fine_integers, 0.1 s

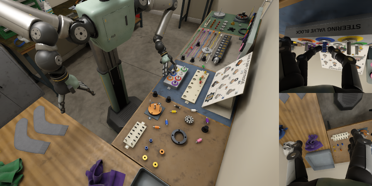R 325 -455 1267, 0 0 -100, 0 100 0, 126, tips 0 -75 145, 23 74 147, 0 74 147, -23 74 147. L 386 294 949, 78 -15 -61, 18 98 0, 15, tips 0 16 145, 23 -91 138, 0 -17 147, -23 -90 138. Base. Camera 822 -515 1789, -46 42 -78, 73 68 -6
32464,-45532,126747,-7,-31398,-16,12610,0,-7530,14509,2303,7362,14675,0,7362,14674,-2303,7362,14674,38572,29429,94897,2056,22205,-1026,1483,0,1573,14457,2303,-9149,13774,0,-1680,14690,-2303,-9046,13776,0,0,0

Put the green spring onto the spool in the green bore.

32459,-45515,126749,-8,-31407,-18,12610,0,-7528,14510,2303,7360,14675,0,7360,14675,-2303,7360,14675,38571,29465,94989,2057,22206,-1024,2240,0,1908,14455,2303,-9122,13829,0,-2024,14689,-2303,-9200,13672,2,15,0
